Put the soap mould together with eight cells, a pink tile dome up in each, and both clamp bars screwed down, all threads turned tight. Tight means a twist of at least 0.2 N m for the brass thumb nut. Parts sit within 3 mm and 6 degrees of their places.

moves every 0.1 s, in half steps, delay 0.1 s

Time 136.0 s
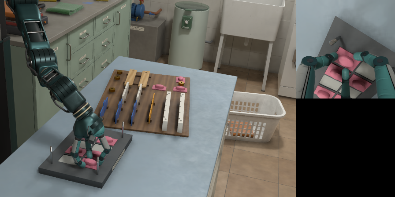C525 R467688522508600495404509528044t500469652i527515652m475514652e417635589

R500500500t500498500m495503501
R500488500
R500474502m495503501
R500464500m498501500
R500464500m501500500
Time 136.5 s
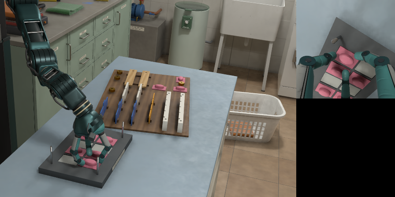C525 R467684522508600495404509528050t500467652i528516652m470517653e417635589

R500476500
hold
hold
hold
B496500500
B485500500
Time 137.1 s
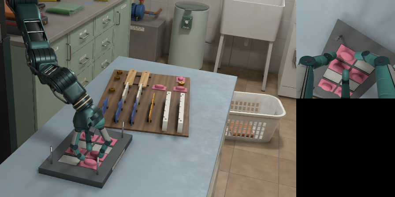C525 R467681522508600495404509528049t500467652i528516652m471516653e417634588

B474500501
B473500501
B483500501
hold
hold
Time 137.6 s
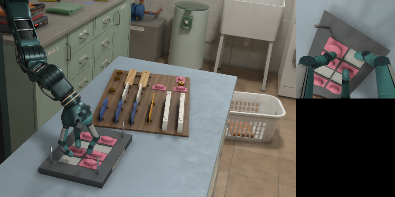C525 R456680525509599495404510527049t500467652i528516652m471516653e407634591

hold
R502500500
hold
hold
hold
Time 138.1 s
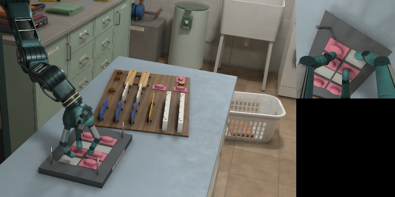C525 R458681525508600495404509527049t500467652i528516652m471516653e408634591

hold
hold
hold
R510482508493486498500i501501500
R528468514486470495500
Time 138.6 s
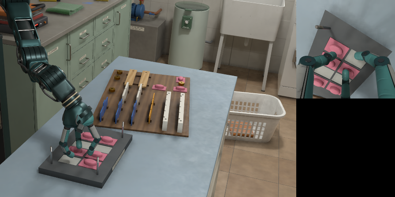C525 R458681525508600495404509527049t500467652i528516652m471516653e408635591

R549466525478450493500
R562474532474436494500
R565484538472430495500
R563488540470428495500
R562492544468428497500
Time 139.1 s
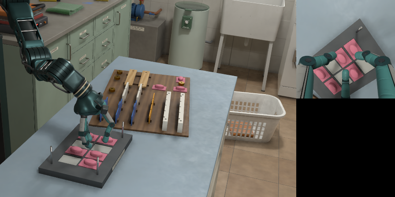C525 R472674532519596480404514474049t500467652i529517652m471516653e412636595

R565494546467430500500
R563496546466430502500
R561498549466430502500
R560498551464432505500
R560500553462432505500
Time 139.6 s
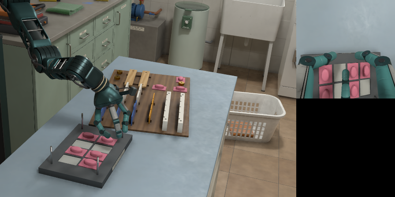C525 R489673544535588469439496421050t500467652i529517652m471516653e420636600

R559500555461432508500
R558500558461432508500
R556498560461434510500
R554500561459434510500
R553500563458436513500
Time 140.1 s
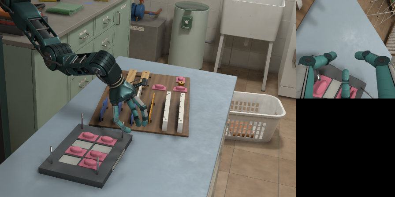C525 R503673557548580465489466407050t500467652i529517652m471516653e428635606

R552502568456436513500
R548500570456436515500
R546500571457436517500
R544500571457438517500
R542500576457438517500
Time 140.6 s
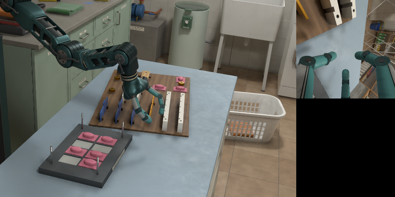C525 R516672574559573467543436437050t500467652i529517652m471516653e437636618

R538502579457438517500
R536500578457438519500
R534500578457438519500
R530498581458438521500
R526500582458436521500
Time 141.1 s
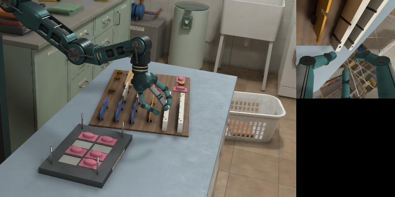C525 R526672594565571474573432497050t500467652i529517652m471516653e443638632

R525500583458436521500
R523500583460436520500
R520498582460438522500
R514500581462436522500
R512500582463436524500
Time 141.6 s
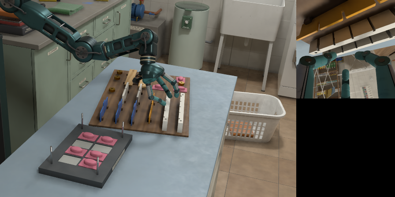C525 R532672616563576484567457561050t500467652i529517652m471516653e446641647

R508500581465434523500
R508498582466434523500
R504500582468432522500
R501500580468432522500
R497500579471430524500
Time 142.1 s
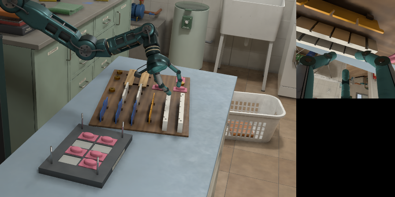C525 R534672637553585494523493597050t500467652i529517652m471516653e446644659

R496500577473430523500
R494502578475430523500
R492502576477430524500
R488504575480428526500
R487504573482428525500
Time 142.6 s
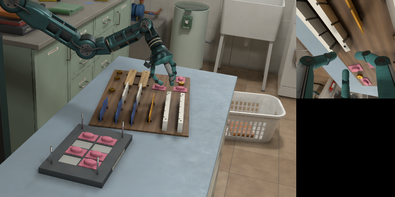C525 R532673660533594500455516588050t500467652i529517652m471516653e444645669

R485508574483428525500
R485510572487428524500
R480518571490426525500
R481524566492430525500
R484534551493444520500
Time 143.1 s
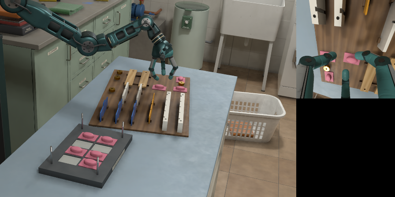C525 R527677679510599501408509539050t500467652i529517652m471516653e445643674

R488540534496464516500
R492530516500482508500
hold
hold
hold
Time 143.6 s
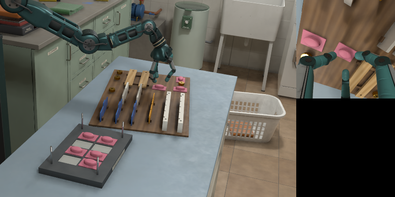C525 R525683685501600500401500517050t500467652i529517652m471516653e445643675

R501522498499500502500
R503542495
R503546497
R501536498
R500522500
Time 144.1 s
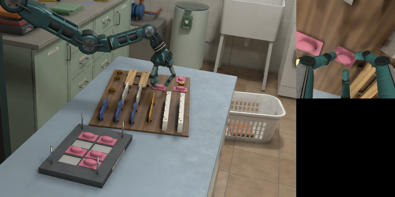C525 R526690684499600499401499517050t500467652i529517652m471516653e444643675

hold
Rt500499500
hold
Rt500502500i498499500m503498500
Rt500504501i496498501m505497500
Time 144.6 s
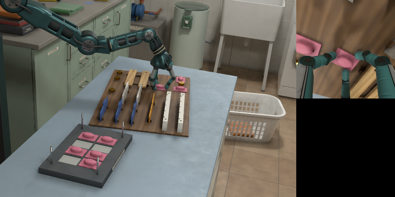C525 R526692684500600500401500517049t500467652i529517652m472516653e444644675

hold
Rt500504500i496498500m505497500
Rt500505500i495497500m500500499
Rt500506500i495497500
Ri499499500
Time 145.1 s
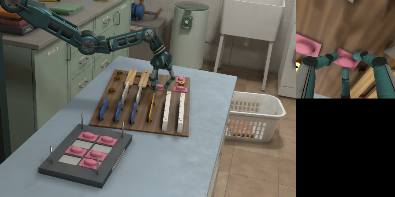C525 R526692684500600500401500517040t500473653i524514653m475515653e444644675

Rt500506500i500500499
Rt500506499m500500501
Rt500506499
Rt500505500
Rt500505500
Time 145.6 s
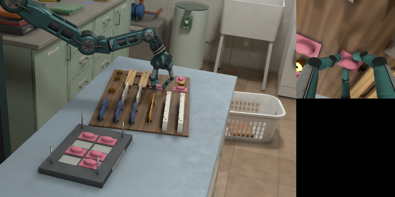C525 R526692684500600500401500517036t500481652i524514653m474515653e444644675

Rt500504500m500500499
Rt500505500
Rt500505500
hold
Rt500505500
Rt500506500
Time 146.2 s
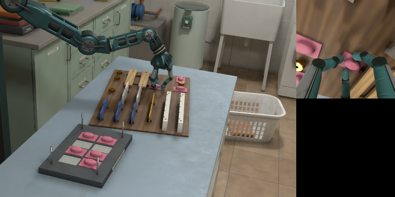C525 R526692684500600500401500517032t500486653i524514653m474515652e444644675

hold
Rt500502498i498499499m502499499
Rt500505496i493496497m506496498
Rt500506496i492496497m507496498
R496504501
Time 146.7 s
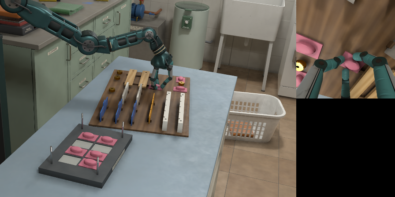C525 R526691684500600500401500517030t500489653i524514652m474515652e444644675

R496494501
R496480501
R496456501
R498432500t500504499
R500414500i498499500m502499499
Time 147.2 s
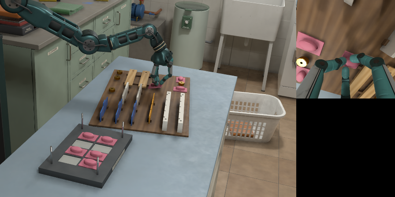C525 R525684684500600500401500517015t500495650i517510650m480511650e445642675

R502408500m502499500
R502418500t500497502i504502503m498501502
R502450500t500500503i501500503m499500503
R500482500t500501502i500500502m500500502
Ri497498501m503498501
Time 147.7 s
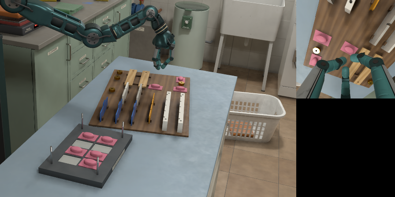C525 R526668684500600500401500517017t500494653i518511652m480512652e449636676

Ri496497500m504497500
Ri496497500m505497500
Ri495497500m505497500
Ri495497500m505497500
Ri495497500m505497500
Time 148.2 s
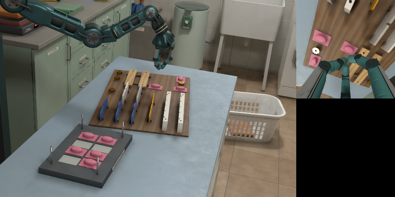C525 R526668684500600500401500517006t500496652i512507653m486508653e449635676

Ri495497500m505497500
Ri495497500m505497500
Ri494496499m505497499
Rm506497499
Rt500503499i494497497m504497498
Rt500505497i493496495m506496496
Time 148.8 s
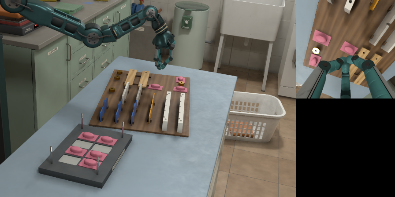C525 R526668684500600500401500517000t500494653i508505654m491505654e449635676

R490516500t500501498i496498496m503498497
R474544504t500488500i507504499m492504499
R472568505t500478501i518510500m482510500
R484576504t500474501i520512500m480511500
R494560501t500482499
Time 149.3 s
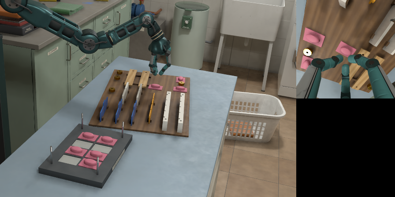C525 R522677685500600500401500517024t500480653i517510653m482510652e445642676

R498530500502500500500t500491499
hold
hold
R500502498
R500520498
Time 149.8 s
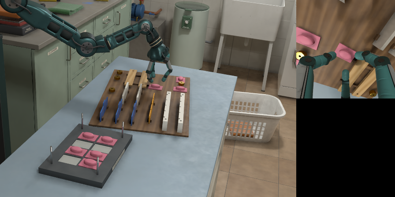C525 R521683685500600500401500517050t500467653i529517653m471517652e443646675

R500540500
R500544500
R500536500
R500522500
R500508500
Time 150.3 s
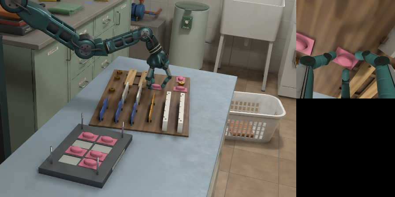C525 R521692685500600500401500517050t500467652i529517653m471517652e441648675

hold
hold
Rt500503500i497498500m502499500
Rt500508500i492496500m507496500
Rt500501500i498499500m502499500
Rt500506498i494496498m506496498
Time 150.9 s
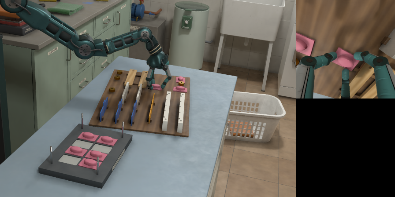C525 R521692685500600500401500517042t500471653i525514653m475515653e441649675

Rt500506498i493496497m508496497
Rt500507498
hold
R504500499
R510494498
R510484498
R508472498
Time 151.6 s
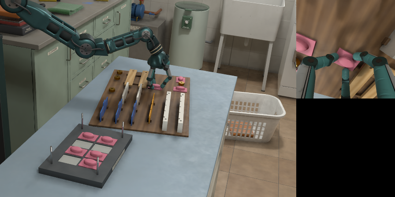C525 R522691685500600500401500517040t500473651i525514652m475515652e442647675

R504452499
R502432500
R500420500
R498418500
R498426500
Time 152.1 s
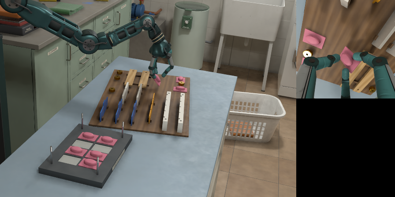C525 R523674684500600500401500517037t500477650i525514652m475515652e446641675

R500440500
R500466500
R500488500
hold
hold
hold
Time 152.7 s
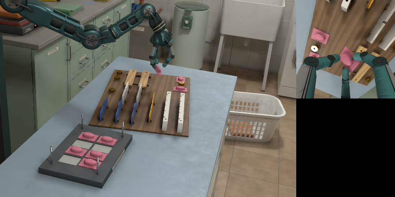C525 R523666684500600500401500517037t500477650i525514652m475515652e448637676

R512518497
R526536496
R533550494
R535552493500500498500
R532552494
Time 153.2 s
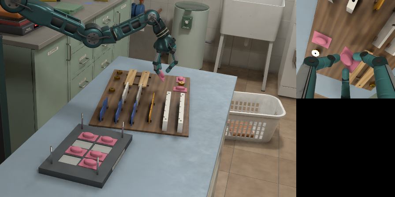C525 R529675683499600500401499517037t500477650i525514652m475515652e449635675

R526548496
R510540498
R496532499
R486526501
R484526504
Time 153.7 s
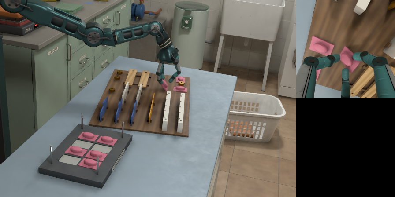C525 R531685683500600500401500517037t500477650i525514652m475515652e449636674

R486524503
R490524502
R494522501
R496518501
R498510500i493496498
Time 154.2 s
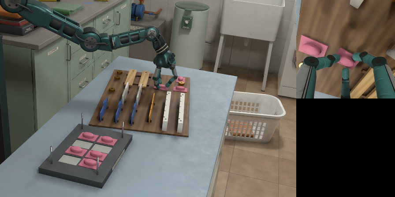C525 R529690683500600500401500517029t500477650i520511651m480511650e446640674

Rt500501500m503498499
Rt500501501i499499500m501499500
Rt500500501i501501501m499500501
hold
Ri501500500
Rt500499499m500500499
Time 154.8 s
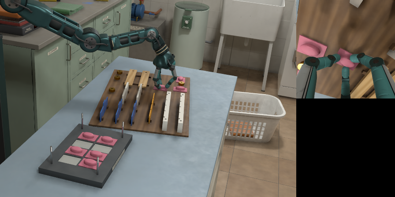C525 R528691683500600500401500517027t500477651i518510651m481511651e446640674

Rt500498499m499500499
Rt500498499i501501499m498501499
Rt500497500i502501500
Rt500494501i507504501m494503501
Rt500494502i508505502m493504502
Rt500494502i508504502m493504502
Ri505503501
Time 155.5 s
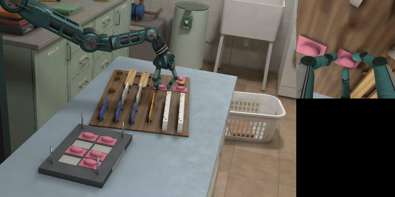C525 R528691683500600500401500517044t500469652i525515652m474515651e446640674

R500498500i503502501
R500490500t500499500m498501501
R500478500t500499500
R500464500
R500456500
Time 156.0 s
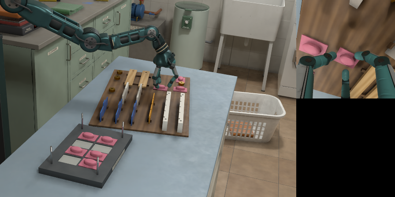C525 R528688683500600500401500517049t500467652i528516652m471517652e446640674

R500468500
hold
hold
hold
R494520501
R490538502500498500500
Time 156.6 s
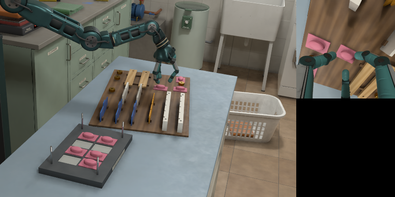C525 R528683683500600500401500517050t500467652i528516653m471517653e447639675

R490546502
R498538500500498500500
R500524500
hold
hold
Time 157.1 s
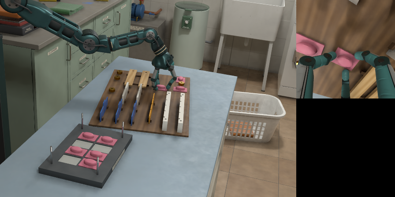C525 R527692684500600500401500516049t500467652i528516653m471517653e445642674

Rt500502500i497499500m503499500
R500502500t500504500i496497500m504497500
hold
Rt500504500i496497500m505497500
Rt500504500i495497500m505497500
Rt500504500i500500499m501500500
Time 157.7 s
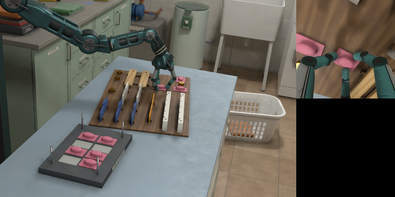C525 R527692684500600500401500516041t500471652i525514653m475514653e445642674

Rt500504500i500500499
Rt500501499i496498498m504497498
Rt500504499i491495498m509495497
Rt500504498i490494497m510494496
hold
R498494500
R500480500
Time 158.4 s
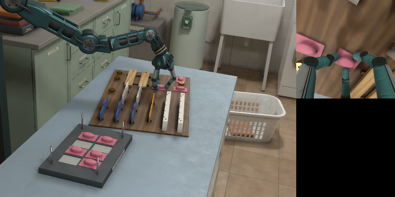C525 R527692684500600500401500516039t500474652i525514653m475514653e445642674

R502454500
R500430500
R500414500
R500410500
R500416500
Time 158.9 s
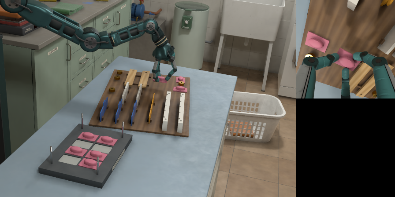C525 R527679684500600500401500516039t500474652i525514653m475514653e447639675

R500432500
R500460500
R500484500
hold
hold
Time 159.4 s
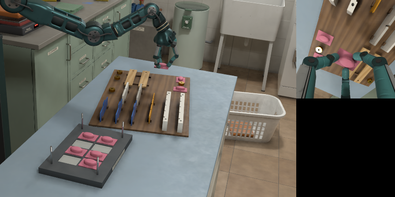C525 R527665684500600500401500516039t500474652i525514653m475514653e450633675

B501500504
B503500516
B506500533
R501500504 B509500550
R501502506 B512501562
R501502506 B513501569
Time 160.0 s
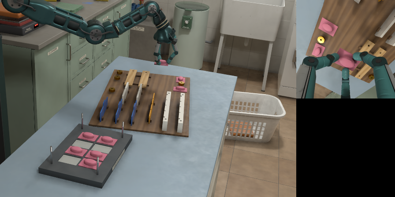C525 R527665701500600500400500505039t500474652i525514653m475514653e451633687

B513501571
B513501568
B512501560
B509500548
B506500532
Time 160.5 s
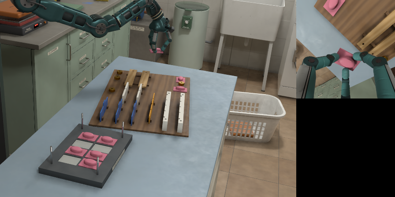C525 R521665738500600500401500483039t500474652i525514653m475514653e451633705

R498498496 B503500515
R501498494
hold
hold
hold
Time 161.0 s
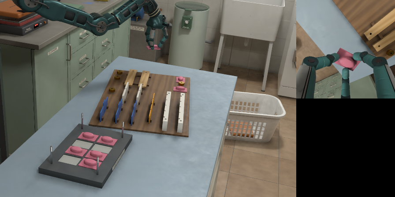C525 R518665746500600500403500478039t500474652i525514653m475514653e450633710

hold
R510500483505516493500
R522500461510536485500
R531500438515554480500
R537500426519564476500
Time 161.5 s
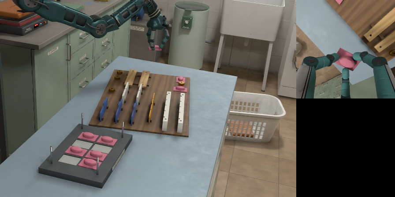C525 R522665741507600504400507494039t500474652i525514653m475514653e449639706

R539502421524570473500
R538502418526572473500
R534502418528572476500
R532502416530570476500
R530502413532570476500
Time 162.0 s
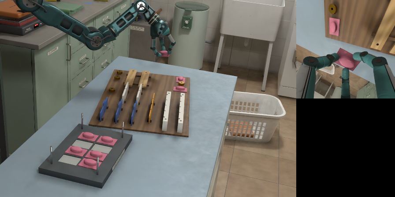C525 R531665723532594513417522551039t500474652i525514653m475514653e446648699

R529500411534570476500
R525502411537568479500
R521502410539566479500
R519502408541564480500
R517502405542564478500
